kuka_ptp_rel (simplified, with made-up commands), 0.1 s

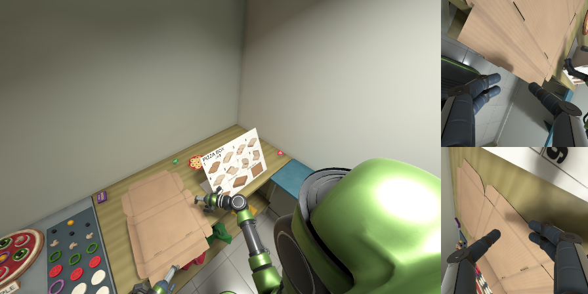R joints 18 -14 108 74 -59 98, 516 -194 915, 52 35 -78, -56 -54 -63, 46, tips 0 -32 145, 12 31 146, -12 31 147. L joints -13 -41 123 82 -43 86, 312 36 909, 40 -49 -77, 38 -68 63, 46, tips 0 32 146, 12 -31 146, -12 -31 146. Torso joints 686. Base. Head -33 41. Camera 101 -46 1699, 63 -41 -66, -54 -84 0

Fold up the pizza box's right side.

R: PTP_REL {A1 0.89, A2 0.36, A3 -0.51, A4 0.30, A5 -0.81, A6 -0.45}
R: GRIP(45.8)
L: PTP_REL {A1 -3.18, A2 0.50, A3 -2.62, A4 2.45, A5 3.91, A6 -2.51}
L: GRIP(46.3)
